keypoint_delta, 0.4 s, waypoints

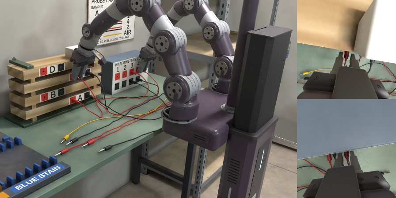R 7 549 1816, -30 93 22, 59 0 81, 24. L -267 485 1442, -30 93 23, 59 0 81, 24. Base. Camera 651, 3 37 93, 100 -7 0

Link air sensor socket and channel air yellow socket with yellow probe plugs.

R505488496500500501501500501 L504485495501501498502501498 B500500500
